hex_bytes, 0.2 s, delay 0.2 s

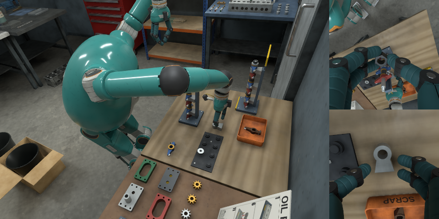R 185 729 690, 0 100 0, 47 0 88, 38, tips 0 -28 145, 12 27 147, -12 27 146. L -49 410 910, -2 100 0, 82 1 57, 7, tips 0 11 145, 12 -12 146, -12 -13 147. Base. Camera 780, -7 68 73, 100 10 0

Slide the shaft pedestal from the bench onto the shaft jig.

801802853802800822B38800800800800800800800800800800800800800800800FFF800800800800800800800800800800800800
